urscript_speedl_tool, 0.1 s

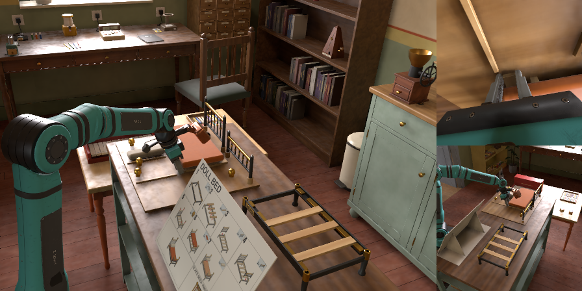R -121 864 1339, 27 95 12, -41 0 91, 25. Base. Camera 889, 2 49 87, 100 -3 0

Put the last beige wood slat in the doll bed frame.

speedl(in_tool([0.010, -0.041, -0.010, 0.00, 0.00, 0.00]), a=5)
rq_move(255)
set_base([0.000, 0.000, 0.00])
